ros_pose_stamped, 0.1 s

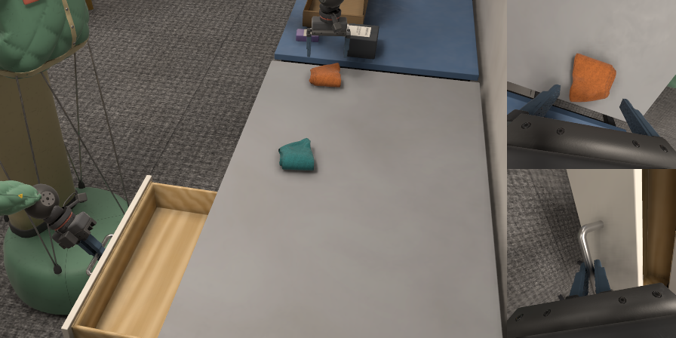R 576 -343 693, 61 22 -76, 72 26 65, 12. L 730 619 881, 0 -1 -100, -87 -49 0, 110. Base. Camera 1544 -1104 1919, -42 65 -63, 84 54 -1
right_pose: {position: {x: 0.5762, y: -0.3426, z: 0.6930}, orientation: {x: 0.539, y: 0.769, z: 0.280, w: 0.200}}
right_gripper: {position: 0.0118}
left_pose: {position: {x: 0.7297, y: 0.6190, z: 0.8811}, orientation: {x: 0.862, y: -0.507, z: 0.002, w: 0.003}}
left_gripper: {position: 0.1097}
base: {forward: 0.0000, left: 0.0000, turn_left: 0.000}

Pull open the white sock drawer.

right_pose: {position: {x: 0.5770, y: -0.3420, z: 0.6931}, orientation: {x: 0.539, y: 0.769, z: 0.280, w: 0.200}}
right_gripper: {position: 0.0398}
left_pose: {position: {x: 0.7297, y: 0.6191, z: 0.8811}, orientation: {x: 0.862, y: -0.507, z: 0.002, w: 0.003}}
